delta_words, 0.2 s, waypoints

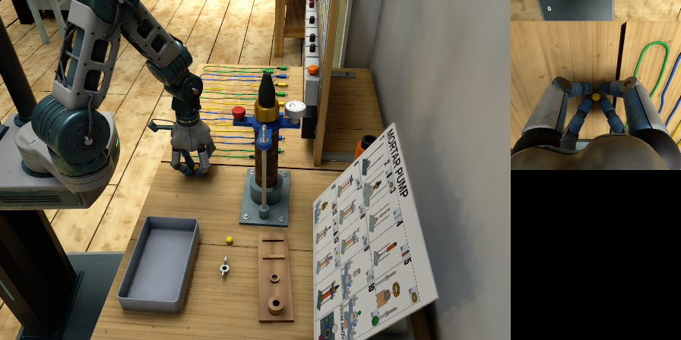R -177 776 878, 0 100 0, 77 0 64, 24, tips 0 -21 157, 21 0 157, 0 22 157, -22 0 157. Base. Camera 794, -1 67 74, 100 1 0

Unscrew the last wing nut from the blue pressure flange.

R right 0 open 4t500497500i502500500m500502500r498500500 B500500500
